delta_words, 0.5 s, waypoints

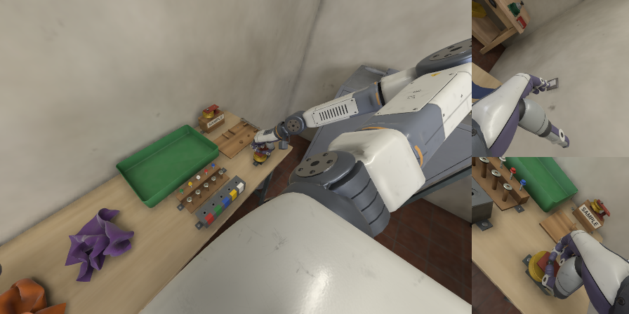R 111 537 465, 0 100 0, -91 0 42, 2, tips 17 34 106, 18 57 108, 7 45 62, -10 43 55, -22 42 51. L -633 0 -145, -85 -9 52, 52 -29 80, 96, tips 15 12 123, 21 -106 124, 4 -106 125, -13 -107 122, -28 -104 102. Base. Head -47 51. Camera 592, 0 77 63, 100 0 0

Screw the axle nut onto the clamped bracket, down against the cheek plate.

R right 2 near 1 cw 15 close 2t501504498i501493496m500500500r500499500l500500500 L away 1 B500500500
